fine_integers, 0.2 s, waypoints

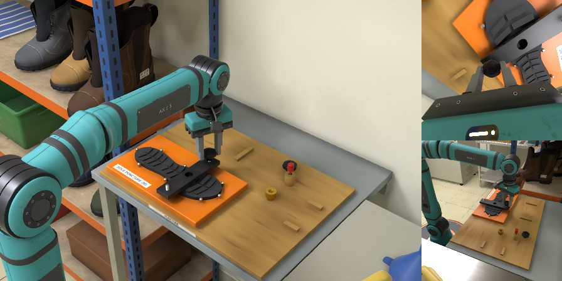R 584 151 86, 0 0 -100, -98 20 0, 37. Camera -135 -809 981, 49 65 -58, 79 -61 -1
58418,15110,8561,19805,-24363,24,3711

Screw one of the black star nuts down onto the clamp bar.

58413,15112,8372,10917,-29423,13,2728
